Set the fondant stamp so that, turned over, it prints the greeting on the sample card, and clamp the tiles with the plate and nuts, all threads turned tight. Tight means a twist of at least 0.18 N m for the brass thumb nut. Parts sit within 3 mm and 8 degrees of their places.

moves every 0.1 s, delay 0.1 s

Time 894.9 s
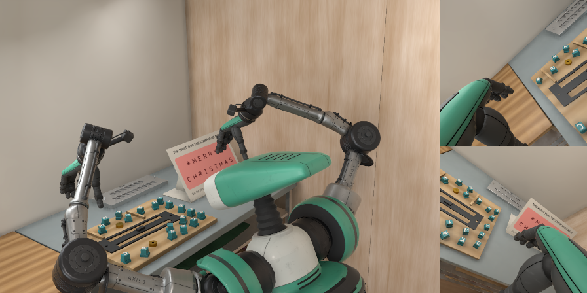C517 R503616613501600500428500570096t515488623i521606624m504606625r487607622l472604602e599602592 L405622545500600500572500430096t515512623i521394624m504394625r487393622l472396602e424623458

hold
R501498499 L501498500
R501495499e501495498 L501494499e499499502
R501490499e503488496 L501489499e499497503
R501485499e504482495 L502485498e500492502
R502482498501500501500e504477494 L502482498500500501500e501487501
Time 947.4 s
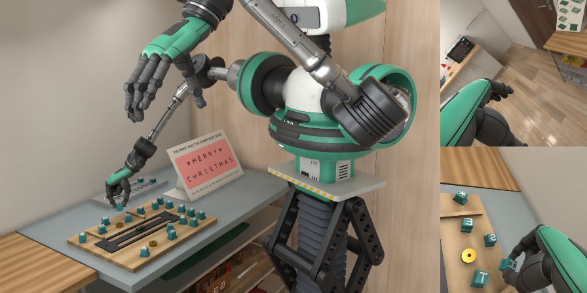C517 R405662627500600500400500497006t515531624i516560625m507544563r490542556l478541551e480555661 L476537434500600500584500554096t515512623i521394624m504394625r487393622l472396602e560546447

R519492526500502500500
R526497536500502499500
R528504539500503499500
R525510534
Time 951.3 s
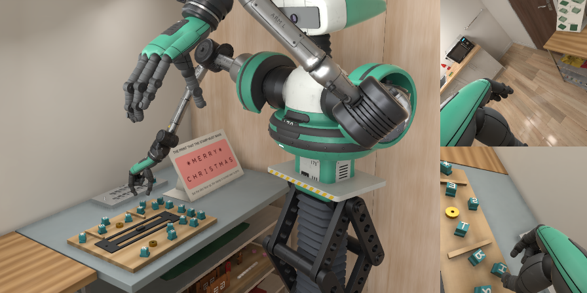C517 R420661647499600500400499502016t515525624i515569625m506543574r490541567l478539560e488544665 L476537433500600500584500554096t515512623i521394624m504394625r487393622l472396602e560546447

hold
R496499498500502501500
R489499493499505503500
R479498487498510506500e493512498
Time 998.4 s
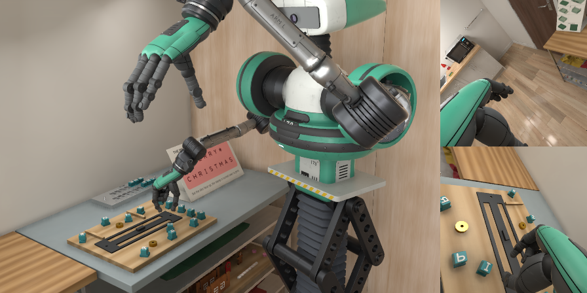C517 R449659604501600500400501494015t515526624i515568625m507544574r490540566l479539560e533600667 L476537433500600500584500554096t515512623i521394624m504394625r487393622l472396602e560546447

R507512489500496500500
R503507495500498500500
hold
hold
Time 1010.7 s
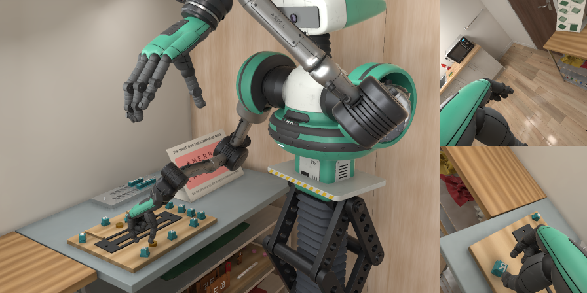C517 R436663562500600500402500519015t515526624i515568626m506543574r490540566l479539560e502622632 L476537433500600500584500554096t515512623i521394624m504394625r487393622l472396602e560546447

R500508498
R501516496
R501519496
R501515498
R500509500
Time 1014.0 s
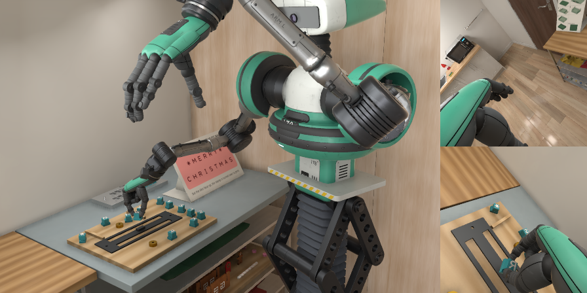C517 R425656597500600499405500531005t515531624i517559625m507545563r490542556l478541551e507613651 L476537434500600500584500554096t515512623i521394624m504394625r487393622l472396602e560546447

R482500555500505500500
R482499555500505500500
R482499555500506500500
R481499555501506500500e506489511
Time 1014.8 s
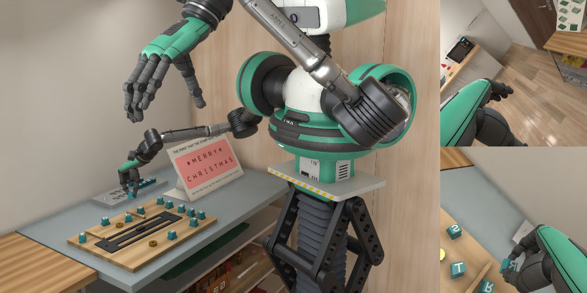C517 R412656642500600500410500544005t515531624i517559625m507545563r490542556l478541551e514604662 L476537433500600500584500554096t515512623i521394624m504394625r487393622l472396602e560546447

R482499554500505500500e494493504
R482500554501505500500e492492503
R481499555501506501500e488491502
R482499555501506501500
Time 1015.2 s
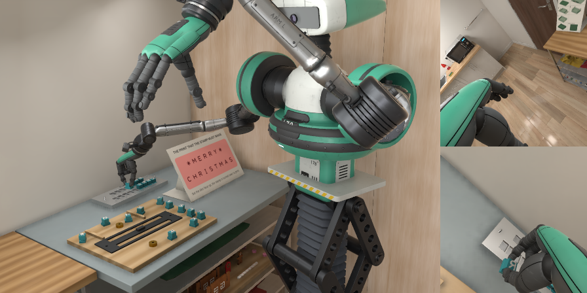C517 R405656664501600500414501550005t516532624i517559625m507545563r490543556l478541551e511601664 L476537434500600500584500554096t515512623i521394624m504394625r487393622l472396602e560546447

R483501553500505501500
R483503550500505500500
R485507544501505500500
R487510536501504500500
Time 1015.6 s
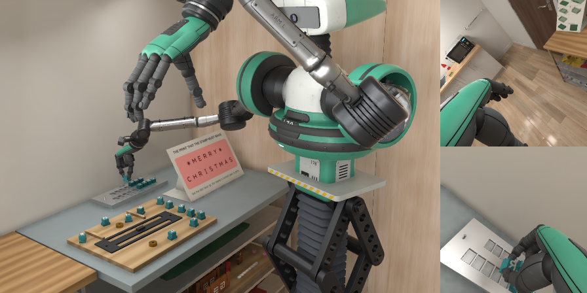C517 R399657685500600499418501557005t516532624i517559625m507545563r490543556l478541551e505597664 L476537434499600500584500554096t515512623i521394624m504394625r487393622l472396602e560546447

R492515525
R495517514501502501500
R498518506
R499516501
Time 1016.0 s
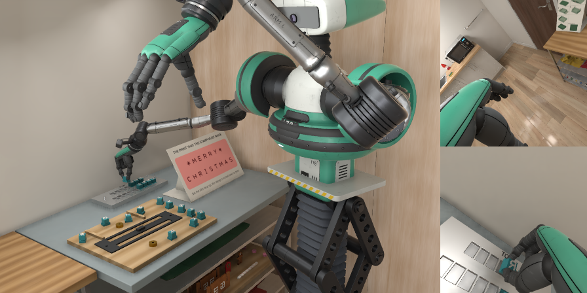C517 R396663694500600500420500560005t516532624i517559626m507545563r490543556l478541551e497596661 L476537434500600500584500554096t515512623i521394624m504394625r487393622l472396602e560546447

R500511500
R500505499
hold
hold
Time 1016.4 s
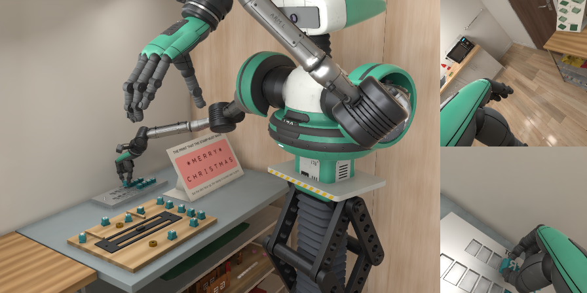C517 R396667694500600500420500560005t516532624i517559626m507545563r490543556l478541551e496598659 L476537433500600500584500554096t515512623i521394624m504394625r487393622l472396602e560546447

hold
R499502503500501500500
R499505505500502500500
R498506505
R499505503
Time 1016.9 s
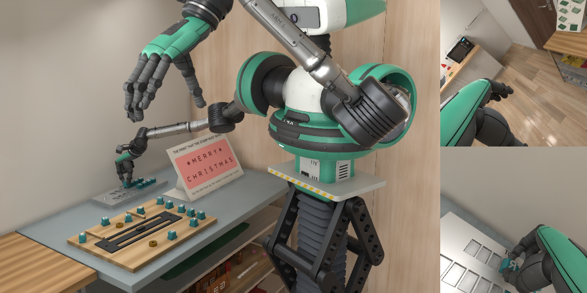C517 R396668695500600500421500561005t516532624i517559626m507545563r490543556l478541551e494598658 L476537433500600500584500554096t515512623i521394624m504394625r487393622l472396602e560546447

R500504502
R500503502
R500504501
R500504500
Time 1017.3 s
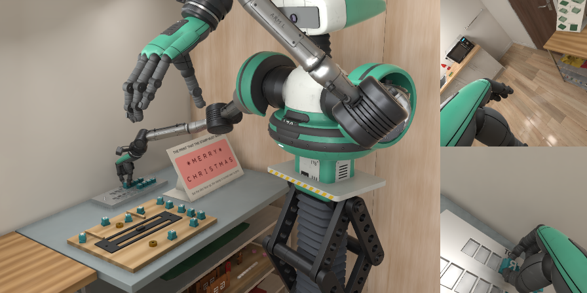C517 R395670697500600500421500561005t516532624i517559626m507545563r490543556l478541551e493598657 L476537434500600500584500554096t515512623i521394624m504394625r487393622l472396602e560546447

hold
hold
hold
R500501499
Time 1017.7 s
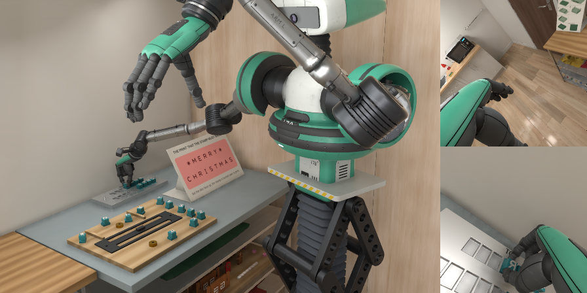C517 R395671697500600500421500561005t516532624i516559626m507545563r490543556l478541551e493598657 L476537433500600500584500554096t515512623i521394624m504394625r487393622l472396602e560546447

R500502499t501512497i501488496
Rt500504499i500496499
Rt500499500i500501500
Rt500499500
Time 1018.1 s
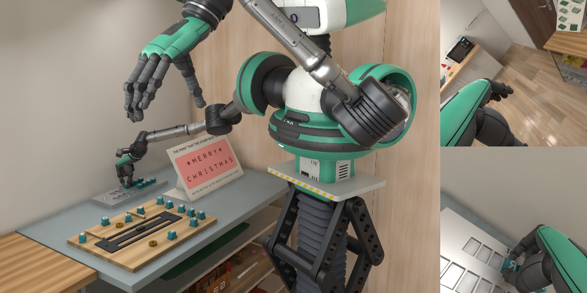C517 R395671696500600500421500561006t516531624i516559626m507545563r490543556l478541551e492599656 L476537433500600500584500554096t515512623i521394624m504394625r487393622l472396602e560546447

Rt500498500i500501500
Rt500498500i500502500
Rt500495500i500507500m500500502r500499501l500499501
Rr500499502l500499504
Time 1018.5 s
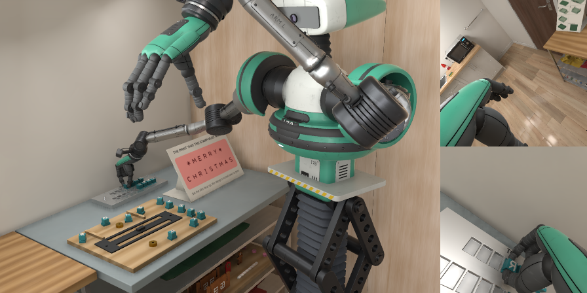C517 R395671696500600500421500561010t515529624i516562626m507545563r490543556l478541551e492599656 L476537433500600500584500554096t515512623i521394624m504394625r487393622l472396602e560546447

Rt500498500i499504500m500499507r500498506l500499503
Rm500500506r500499504l501499506
Rm500500506l501499504
Rr500498503l501499504
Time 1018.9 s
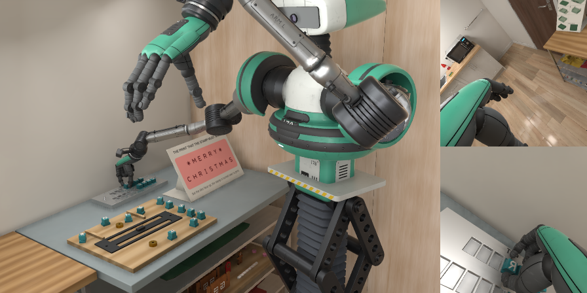C517 R395671696500600500421500561016t515525624i515568626m507544569r490541561l478540555e492599656 L476537433500600500584500554096t515512623i521394624m504394625r487393622l472396602e560546447

Rr500498503l500500502
Rm499500502r500499503
hold
Rr500501501
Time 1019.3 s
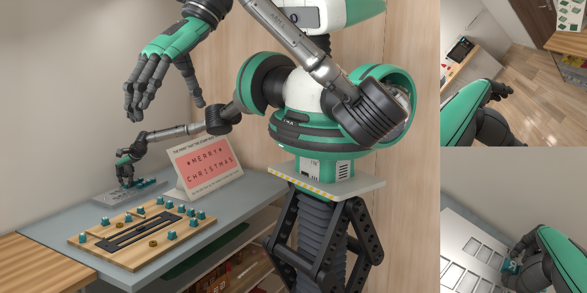C517 R395671696500600500421500561016t515525624i515568626m506544573r490539564l478539559e492599656 L476537433500600500584500554096t515512623i521394624m504394625r487393622l472396602e560546447

R500493501m500499501r500501501
R500480501r500501501
R501471494500496500500
R501471481500489500500r500500501
R501478466500481500500e517493515
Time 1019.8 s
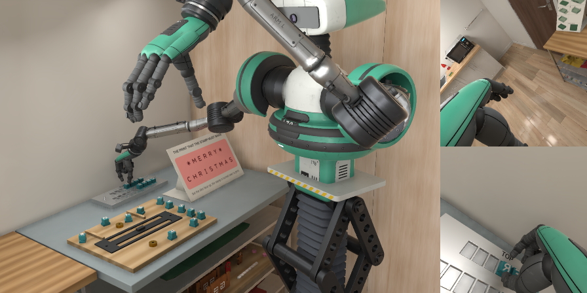C517 R395665696500600500420500560015t515525624i515568626m506543574r490540566l478539559e495597659 L476537433500600500584500554096t515512623i521394624m504394625r487393622l472396602e560546447

R500486454499476500500
R501493447499474500500
R501497444499474500500
R500498443500474500500
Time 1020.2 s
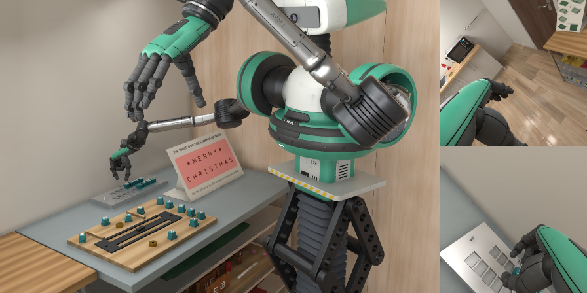C517 R395659679500600500406499534015t515525624i515568626m506543574r490540566l478539559e501595664 L476537434500600500584500554096t515512623i521394624m504394625r487393622l472396602e560546447

R500498443499474500500
R501499443499473500500
R501499443499473500500
R500498443499473500500
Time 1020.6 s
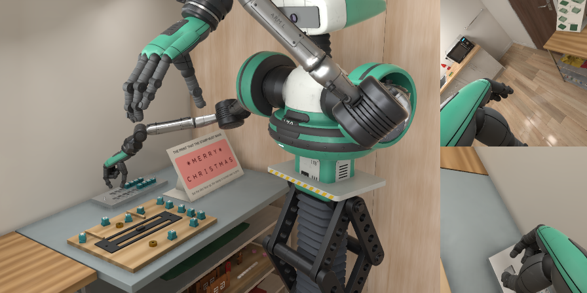C517 R395658657500600500400500499015t515525624i515568626m506543574r490540566l478539559e502596664 L476537433500600500584500554096t515512623i521394624m504394625r487393622l472396602e560546447

R499498443499474500500e485496494
R500499444499474500500
R500500447499476500500
R500503453499478500500
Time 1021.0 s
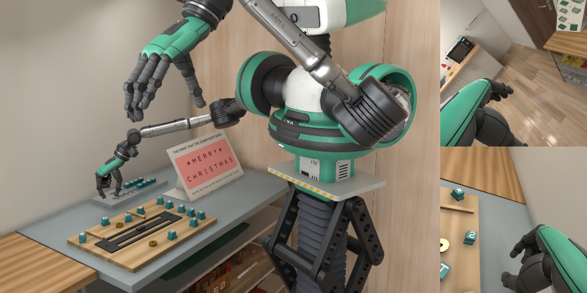C517 R394658634500600500407500463015t515525624i515568626m506543574r490540566l478539559e497595662 L476537433500600500584500554096t515512623i521394624m504394625r487393622l472396602e560546447

R500505461499481500500
R500509470499485500500
R500512479500488500500
R500511488500492501500
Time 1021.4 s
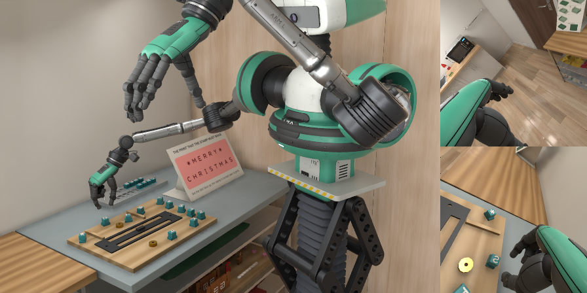C517 R394660618500600500420500440015t515525624i515568626m506543574r490540566l478539559e491597656 L476537433500600500584500554096t515512623i521394624m504394625r487393622l472396602e560546447

hold
R500501499
hold
hold
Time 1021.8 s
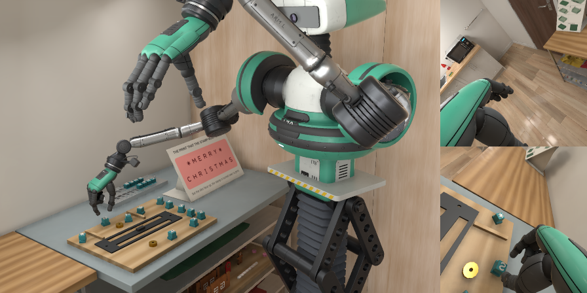C517 R394663615499600500424500434015t515525624i515568626m506543574r490540566l478539559e490599654 L476537433500600500584500554096t515512623i521394624m504394625r487393622l472396602e560546447

R502508499
R504516497
R504520497500501499500
R502516499
R500509500500500500500
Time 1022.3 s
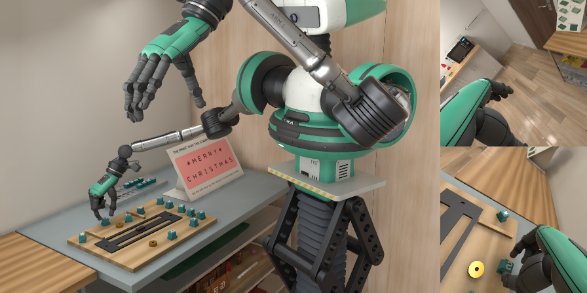C517 R395668614500600500424500435015t515525624i515568626m506543574r490540566l478539559e490601652 L476537433500600500584500554096t515512623i521394624m504394625r487393622l472396602e560546447

hold
hold
Rt500502500i500496499
Rt499504500i500493499
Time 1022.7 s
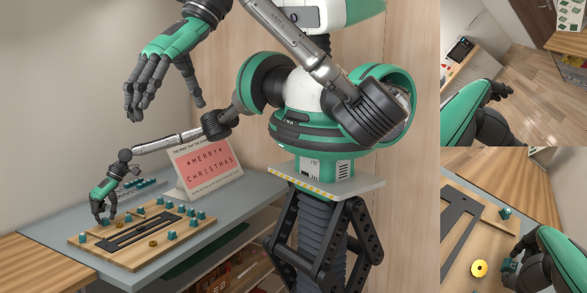C517 R395670614500600500424500435015t515525624i515568626m506543574r490540566l478539559e490602651 L476537433500600500584500554096t515512623i521394624m504394625r487393622l472396602e560546447

Ri500494500
Rt500504500i500496500
Rt500504500i500496500
Rt500504500i500495500
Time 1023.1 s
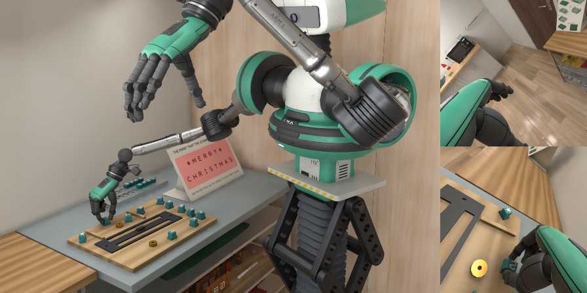C517 R395670614500600500424500435007t515530624i515561625m506543574r490540566l478539559e490602651 L476537433500600500584500554096t515512623i521394624m504394625r487393622l472396602e560546447

Rt500502499i500497499
Rt501508497i502491496m500500498r500500498l501500498
Rt502515495i503485494m500500497r500500497
Rt502517495m500500497r500500497l501500497
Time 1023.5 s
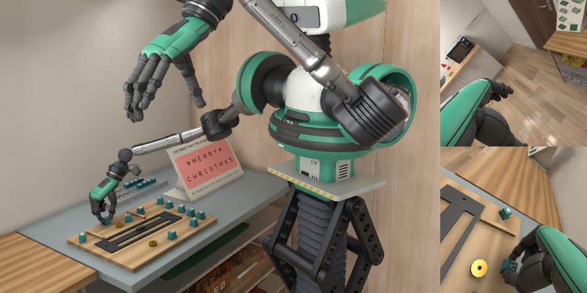C517 R395670614500600500424500435006t515530624i516559625m506543573r490540565l479539558e490602651 L476537433500600500584500554096t515512623i521394624m504394625r487393622l472396602e560546447

Ri502486495m500500497r500500497
Rm500500497r500500497l500500498
Ri502485494m500500497r500500497l500500498
Rm500500497r500500497l500500498
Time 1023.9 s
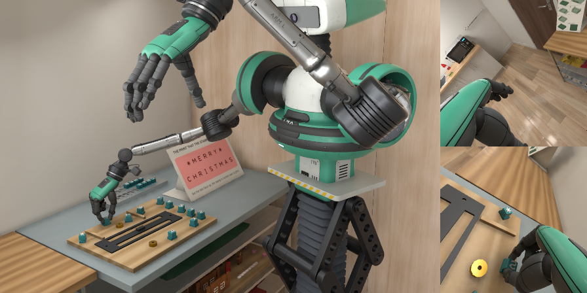C517 R395670614500600500424500435005t515531624i516559625m506543569r490540561l479539555e490602651 L476537433500600500584500554096t515512623i521394624m504394625r487393622l472396602e560546447

hold
Rm500500497r500501497l500501498
R500493500
R500480500i502485495m500500497l500501498
R501471508500505500500m500501498r499501499
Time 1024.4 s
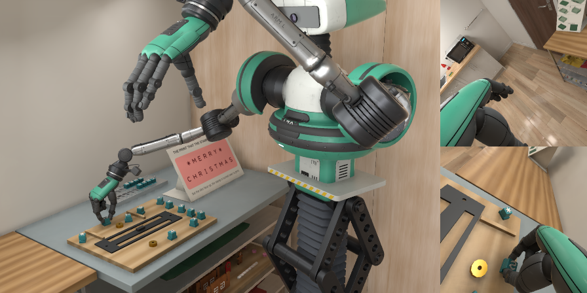C517 R395670614500600500424500435005t515531624i516559625m506544565r491541558l479540553e490602651 L476537433500600500584500554096t515512623i521394624m504394625r487393622l472396602e560546447

R503469521500514500500
R505475536500522500500
R506483548500526500500r500502499l500501499
R507492556500528499500
